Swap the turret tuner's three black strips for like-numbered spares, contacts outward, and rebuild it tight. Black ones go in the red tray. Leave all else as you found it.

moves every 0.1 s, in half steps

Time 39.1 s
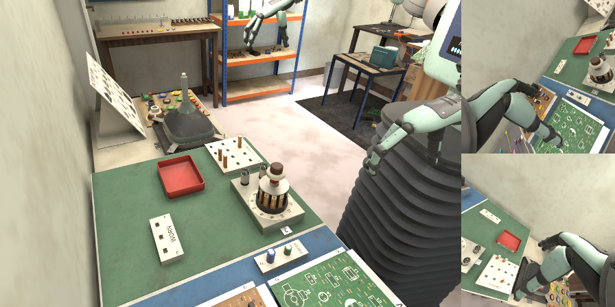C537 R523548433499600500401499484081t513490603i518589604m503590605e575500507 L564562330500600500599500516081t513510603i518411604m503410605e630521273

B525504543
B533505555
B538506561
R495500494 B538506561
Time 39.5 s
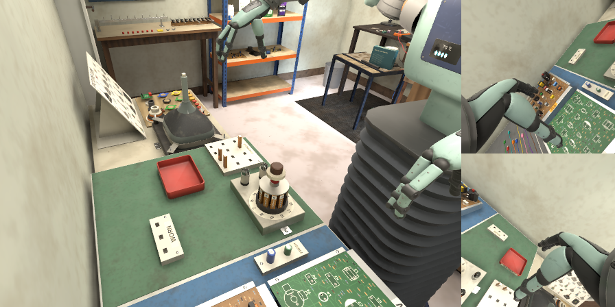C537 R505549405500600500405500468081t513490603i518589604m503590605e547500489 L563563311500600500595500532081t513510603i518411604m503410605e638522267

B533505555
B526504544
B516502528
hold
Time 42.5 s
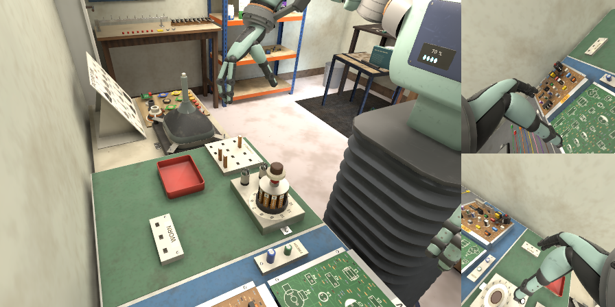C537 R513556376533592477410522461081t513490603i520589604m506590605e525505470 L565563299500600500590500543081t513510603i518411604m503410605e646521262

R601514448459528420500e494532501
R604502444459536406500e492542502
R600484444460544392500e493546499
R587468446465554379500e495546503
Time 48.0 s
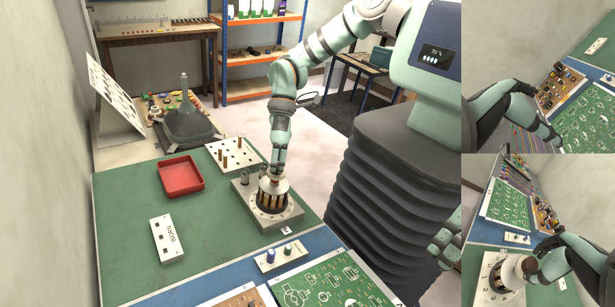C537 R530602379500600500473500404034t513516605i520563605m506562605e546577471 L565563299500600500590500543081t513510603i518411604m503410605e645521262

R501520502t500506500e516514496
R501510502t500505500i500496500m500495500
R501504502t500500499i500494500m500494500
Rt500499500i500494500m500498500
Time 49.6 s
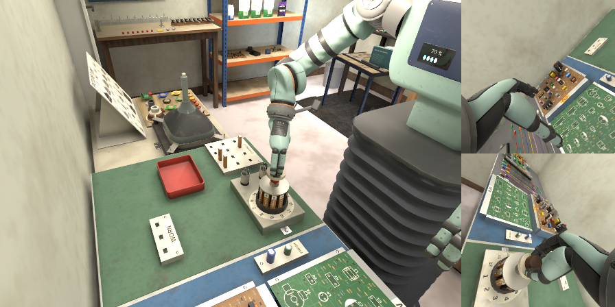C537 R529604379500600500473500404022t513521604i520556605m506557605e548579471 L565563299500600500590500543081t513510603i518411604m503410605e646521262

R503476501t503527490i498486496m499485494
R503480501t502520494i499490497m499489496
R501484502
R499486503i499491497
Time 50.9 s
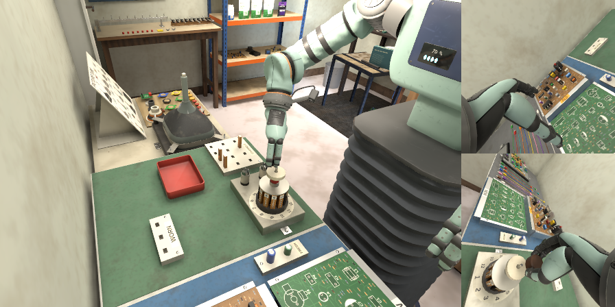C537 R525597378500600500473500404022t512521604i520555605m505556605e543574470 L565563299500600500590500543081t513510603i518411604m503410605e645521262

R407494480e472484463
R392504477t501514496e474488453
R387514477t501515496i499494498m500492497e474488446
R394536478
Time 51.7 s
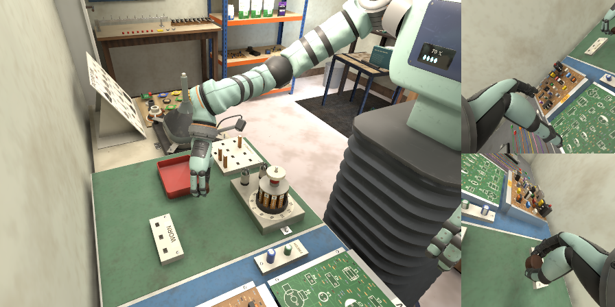C537 R485615369501600500474500404022t512521604i520555605m506557606e536571447 L565563299500600500590500543081t513510603i518411604m503410605e646521262

R484598499
R496584502
R501568502t501513497
R504550503
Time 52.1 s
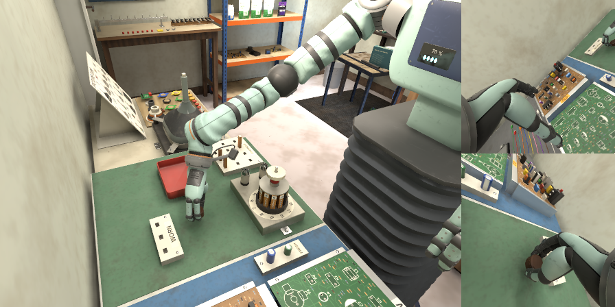C537 R482634368501600500474500404022t513521604i520555605m506556606e539574439 L565563299500600500590500543081t513510603i518411604m503410605e646521262

R504534503
R503518501t501512497i499496499m499494498
R501506502t501510498i499497500m499495499
Ri499497499
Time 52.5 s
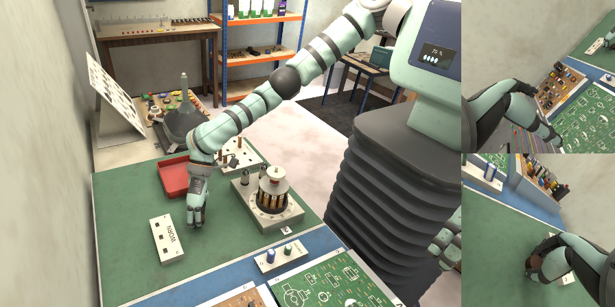C537 R482639368500600500473500404023t512520604i520555605m505556605e539575437 L565563299500600500590500543081t513510603i518411604m503410605e646521262

Rt501512497i499496499m500494499
Rt501513497i499495499m500494498
Rt501514496
Rt501511498i499496499m500495499
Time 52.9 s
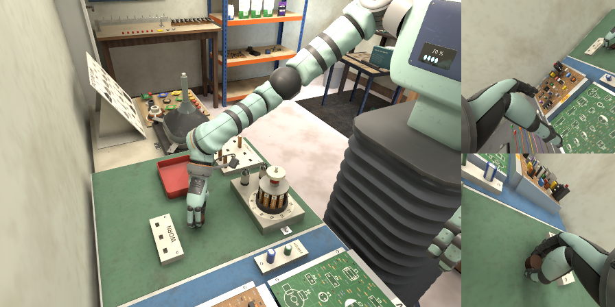C537 R482639368500600500473500404023t513520604i520555605m505556605e539575437 L565563299500600500590500543081t513510603i518411604m503410605e645521262

R502502504500502500500t500504500i500499500m500498500
R502502504500504500500t500499500i500501500m500501500
Rt500498500i500502500
R502502504t500498500i500502500m500502500
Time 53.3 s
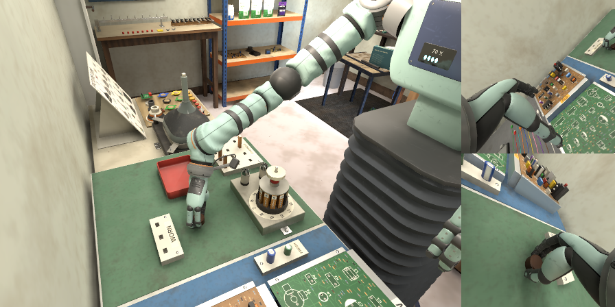C537 R482639368500600500472500404024t512519604i520556605m505557605e540575437 L565563299500600500590500543081t513510603i518411604m503410605e645521262

R502498504t500497500i500503500m500503500
R502490504t500494500i500507500m500507500
R502474504t500494500i500508500m500508500
R502454504t500498500i500504500m500503500
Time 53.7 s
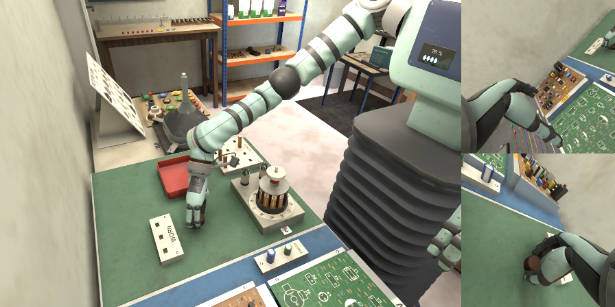C537 R482637368500600500472500404035t512515604i520562605m505563605e539575439 L565563299500600500590500543081t513510603i518411604m503410605e646521262

R504426503t500495500i500506500m500505500
R505402502t500494500i500507500m500507500
R518392504500498500500
R534394510500496500500i500504500
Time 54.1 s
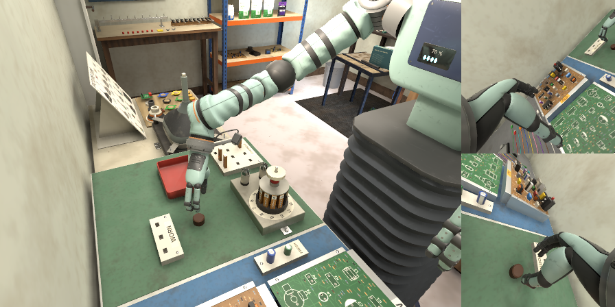C537 R484618369499600500472500404048t512509604i520569605m505570605e537572447 L565563299500600500590500543081t513510603i518411604m503410605e646521262

R554406513499494498500
R571418515501492497500
R585434522501490497500
R597450522499488498500
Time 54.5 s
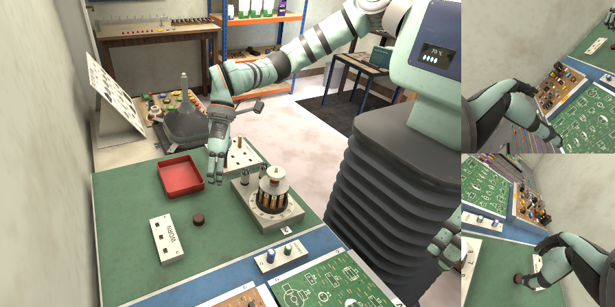C537 R498600372499600500477500403051t512508604i520571605m505571605e536570458 L565563299500600500590500543081t513510603i518411604m503410605e646521262

R604472523499486498500
R607488524501486497500e524514542
R600496523501488497500e526516534
R587502521501490497500e524514528
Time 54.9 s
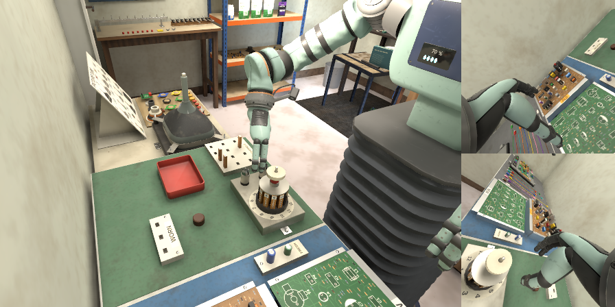C537 R520596377499600500486500401051t512508604i520571605m505571605e541573468 L565563299500600500590500543081t513510603i518411604m503410605e646521262

R564518515501492497500
R540530509499494498500
R518526504
R505514502
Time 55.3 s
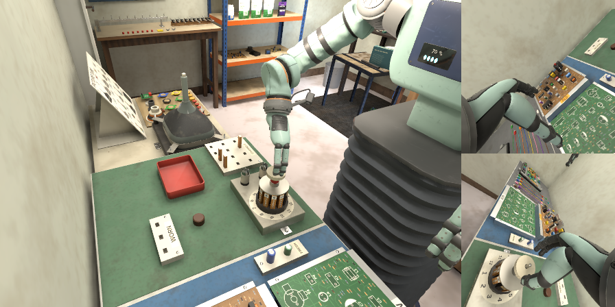C537 R529601379500600500490500400051t512508604i520571605m505571605e546576471 L565563299500600500590500543081t513510603i518411604m503410605e645521262

R503506501
R503502501
hold
R501498502
hold
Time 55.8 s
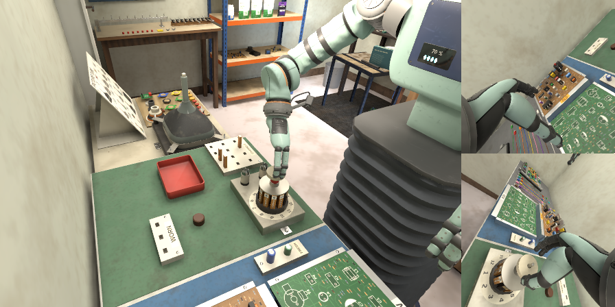C537 R530603379500600500490500400051t512508604i520571605m505571605e546577471 L565563299500600500590500543081t513510603i518411604m503410605e645521262

hold
R501506502
R501516502t500504500i500497500m500497500
R501518502t500506500i500495500m500495500
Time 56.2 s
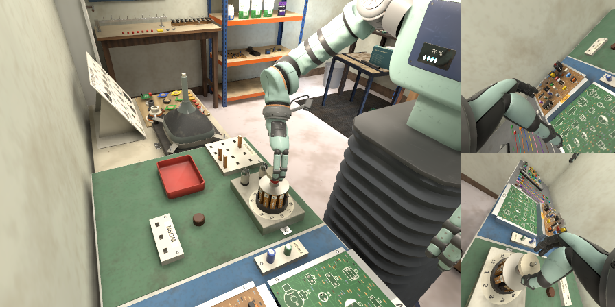C537 R529605379500600500491500400047t512510604i520570605m505570605e547578471 L565563299500600500590500543081t513510603i518411604m503410605e645521262

R501512502i500495500m500495500
R501506502t500505500i500495500m500495500
R501504502t500499500i500495500m500495500
Rt500501500i500499500m500499500
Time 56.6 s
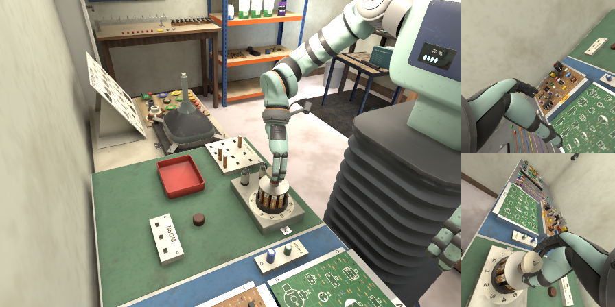C537 R529607379500600500491500400041t512512605i520565605m505566605e548578471 L565563299500600500590500543081t513510603i518411604m503410605e645521262

Rt501506499i500498499m500498499
Rt501511499m500498499
Rt501510499
Ri499496500m500496499
Rm500495499
hold
R501496502t500508499
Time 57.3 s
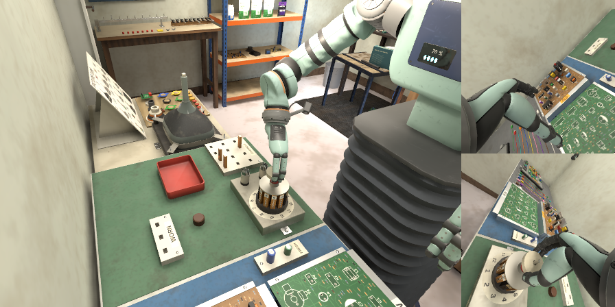C537 R529607379500600500490500400040t513513604i520565605m505566605e548578471 L565563299500600500590500543081t513510603i518411604m503410605e645521262

R501494502
R503486501
R503478501
R501468502
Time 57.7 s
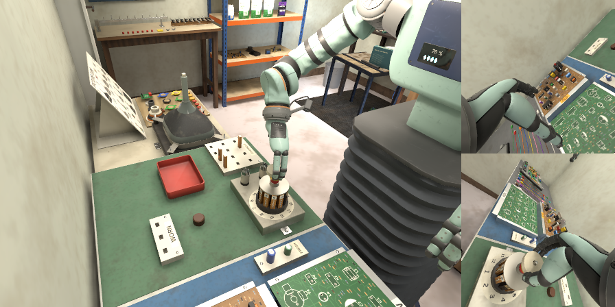C537 R529605379500600500491500400040t513513604i520565605m505566605e547577471 L565563299500600500590500543081t513510603i518411604m503410605e645521262

R495462498
R471462479e470484468
R442470458e463484445
R423482443e460482431
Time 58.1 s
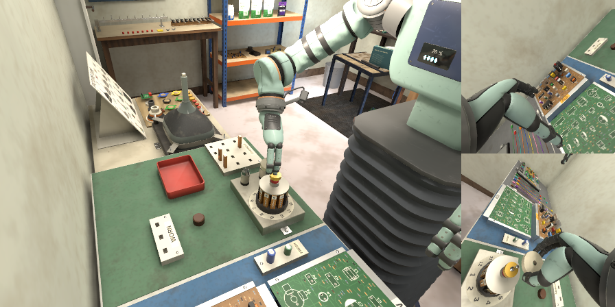C537 R525598376500600500491500400040t513513604i520565605m505566605e541574465 L565563299500600500590500543081t513510603i518411604m503410605e645521262

R416494437500500500500e465482423
R416510437e475486421
R418526441e483490419
R425544446e493496420
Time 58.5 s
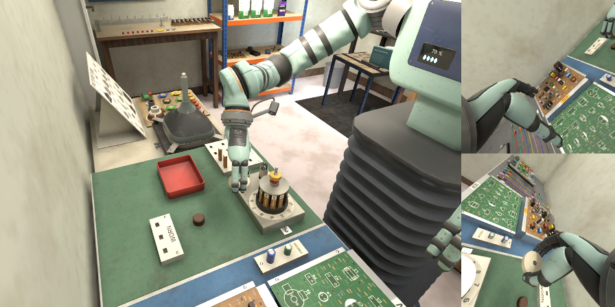C537 R504600360501600501491501400040t513513604i520565605m505566605e535570448 L565563299500600500590500543081t513510603i518411604m503410605e646521262

R433562453
R447578462
R461590473
R477592485
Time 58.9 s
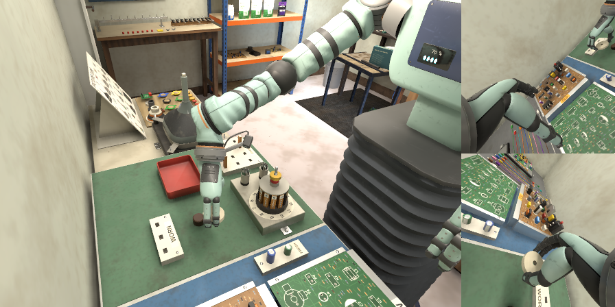C537 R492617351501600500491501400040t513513604i520565605m505566605e536570432 L565563299500600500590500543081t513510603i518411604m503410605e646521262

R488588495
R498576501
R502562504
R502546504
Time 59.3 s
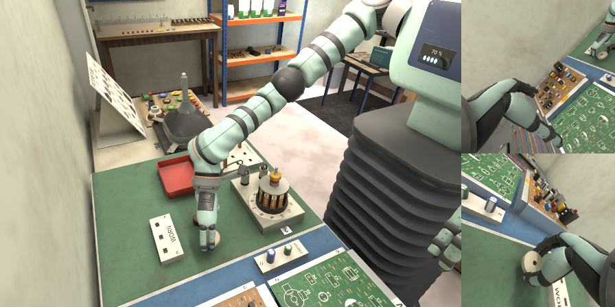C537 R491634350501600500491500400040t513513604i520565605m505566605e539571424 L565563299500600500590500543081t513510603i518411604m503410605e646521262

R502532504
R502518504
R501506502
hold
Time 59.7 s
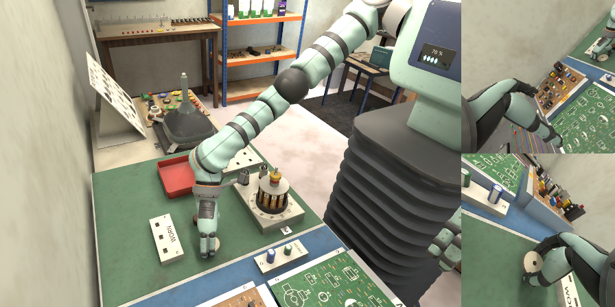C537 R490639350500600500491500400040t513513604i520564605m505565605e540570420 L565563299500600500590500543081t513510603i518411604m503410605e646521262

hold
hold
R502500504500502500500t500504500i500498500m500498500
R502500504500504500500t500501500i500501500m500501500
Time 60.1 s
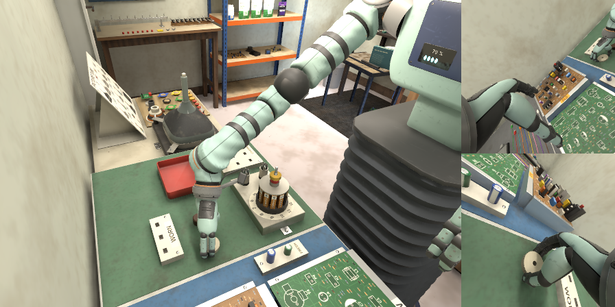C537 R490639350500600500490500400040t512512604i520564605m505565605e540570420 L565563299500600500590500543081t513510603i518411604m503410605e645521262

Rt500499500
Rt500498500i500502500m500502500
R502496504t500497500i500503500m500502500
R502488504t500497500i500504500m500503500
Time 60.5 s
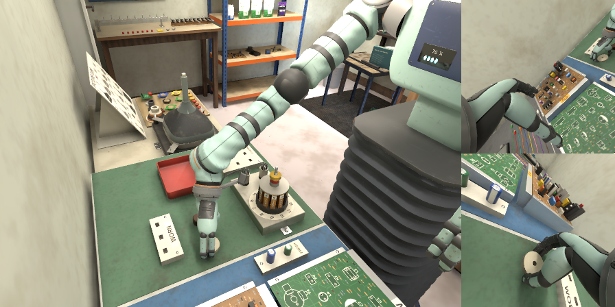C537 R490639350500600500489500401043t512510604i520566605m505567605e540570421 L565563299500600500590500543081t513510603i518411604m503410605e646521262

R502472504t500496500i500505500m500504500
R504454503t501504500i500497500m500498500
R505428504500502500500t501506500i500495500m500496500
R505404506
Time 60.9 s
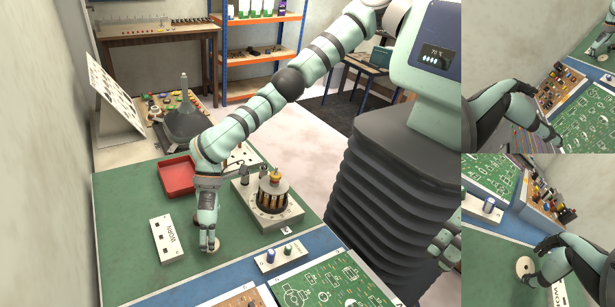C537 R490629350500600500488500401042t513512604i520566605m505567605e539571427 L565563299500600500590500543081t513510603i518411604m503410605e646521262

R515394512500508500500t500504500i500496500m500496500
R527396522500516500500t500503500i500498500m500499500
R544406534499526498500t500501500m500499500
R558418542499536498500t500502500i500499500m500499500
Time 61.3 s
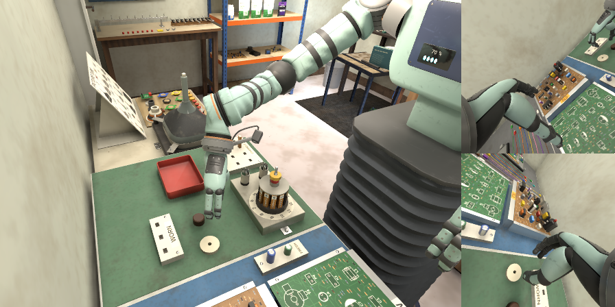C537 R495610353499600500480500402035t513515604i520563605m505564605e536572440 L565563299500600500590500543081t513510603i518411604m503410605e646521262

R569434552499542498500t500506499i499497500m500497500
R577450559499548498500t500501500i500499500m500500501
R586470562501552497500t500499500i500501500m500500501
R586486564502554499500
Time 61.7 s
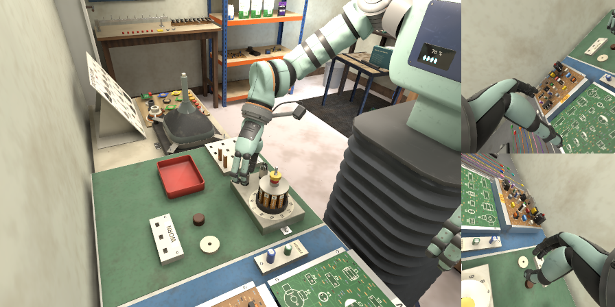C537 R510597365499600500449499414031t513518604i520561605m505563605e541576455 L565563299500600500590500543081t513510603i518411604m503410605e646521262

R583496561502552499500e549540526
R572502553501546497500
R554518540502534499500
R535534525502520499500
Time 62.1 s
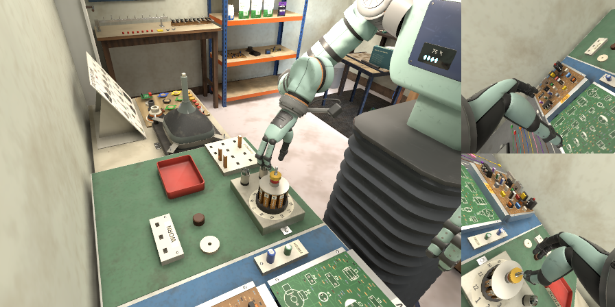C537 R526597377500600500422499438034t513517604i520563605m505563606e551585460 L565563299500600500590500543081t513510603i518411604m503410605e646521262

R515534512502510499500
R505526504
R502518504
R501508502
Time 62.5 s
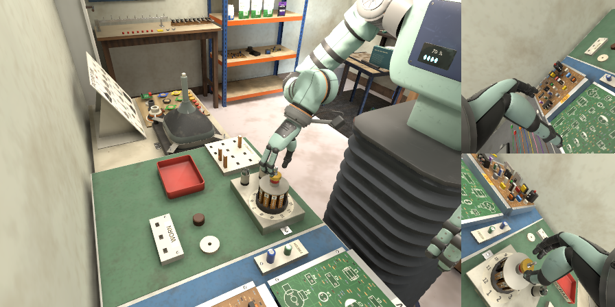C537 R529605379500600500418500443034t513517604i520563605m505563606e555587462 L565563299500600500590500543081t513510603i518411604m503410605e645521262

R501500502
hold
hold
R501508502
R500520500t500502500i500498500m500496499
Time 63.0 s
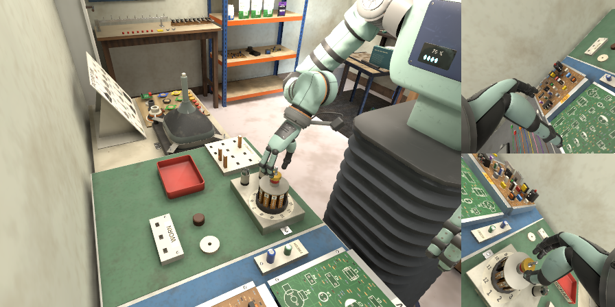C537 R529606379500600501418500443034t513517604i520563605m505563606e555587462 L565563299500600500590500543081t513510603i518411604m503410605e645521262

R501520502t500504500i500495500m500494499
R501514502
R501506502t500504500i500495500m500495500
R501502502t500503500i500495500m500496500
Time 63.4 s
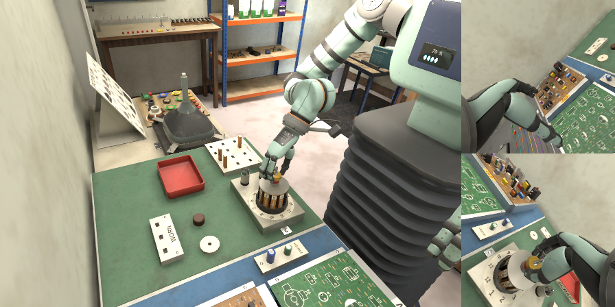C537 R529610379500600501418500443025t513520604i520558605m505557605e556587463 L565563299500600500590500543081t513510603i518411604m503410605e645521262

Rt500498500i500495500m500501500
Ri500495500
Rt500509498i499497499m500495499
Rt501518495i499493497m500491497
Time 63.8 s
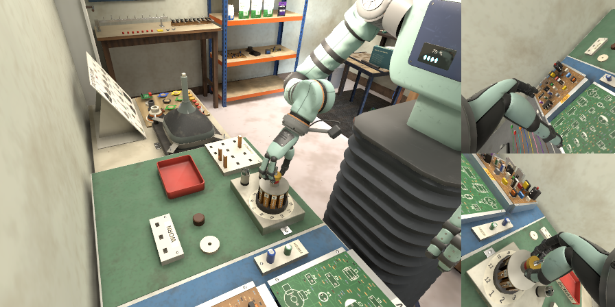C537 R529610379500600501418500443022t513521604i520554605m505556605e556587463 L565563299500600500590500543081t513510603i518411604m503410605e645521262

Rt501513497i499496498m500494498
Rt501514497i499494498m500493498
R501498502500496500500t502517495i498492498m499491497
R501498502500476500500
R500498504500452500500t502518495i499491498
